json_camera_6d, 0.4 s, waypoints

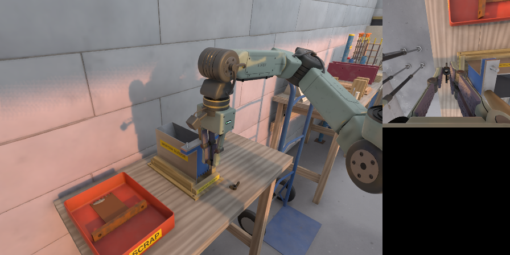R 59 81 589, 0 89 45, -64 -35 68, 15. Base. Camera 527, 0 -89 -45
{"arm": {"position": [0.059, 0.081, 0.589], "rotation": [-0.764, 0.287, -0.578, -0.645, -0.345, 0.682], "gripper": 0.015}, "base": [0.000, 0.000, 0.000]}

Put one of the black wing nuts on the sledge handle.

{"arm": {"position": [0.054, 0.043, 0.576], "rotation": [-0.082, 0.445, -0.892, -0.997, -0.032, 0.075], "gripper": 0.008}, "base": [0.000, 0.000, 0.000]}
